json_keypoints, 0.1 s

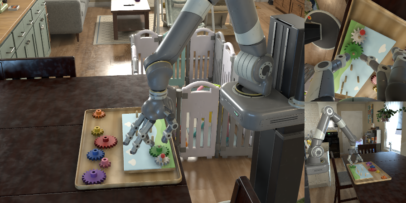R 494 102 81, 1 0 -100, 98 18 1, 28, tips 0 -27 175, 30 108 169, 0 25 178, -30 111 168. Base. Camera 816 1259 845, -22 -86 -45, -97 26 -1
{"arm": {"points": [493.3, 102.1, 201.4, 470.3, 97.8, 81.3, 517.7, 106.3, 81.6], "thumb": [0.0, -26.9, 175.4], "index": [30.3, 108.4, 168.8], "middle": [0.0, 24.6, 177.8], "ring": [-30.3, 111.0, 167.7]}, "base": [0.0, 0.0, 0.000]}

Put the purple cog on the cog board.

{"arm": {"points": [523.7, 110.5, 217.7, 499.4, 106.5, 97.6, 549.0, 114.4, 97.8], "thumb": [0.0, -27.9, 175.4], "index": [30.3, 121.4, 159.8], "middle": [0.0, 25.8, 177.8], "ring": [-30.3, 123.0, 158.7]}}
